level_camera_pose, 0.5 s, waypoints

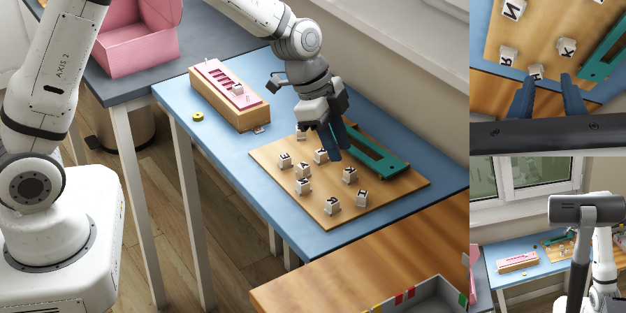R 123 773 1050, 31 94 -17, 51 -1 86, 30. Camera 877, -5 59 80, 100 9 0
R531693512531594483551499586030

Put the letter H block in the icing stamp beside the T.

R538703502531594484544501590030
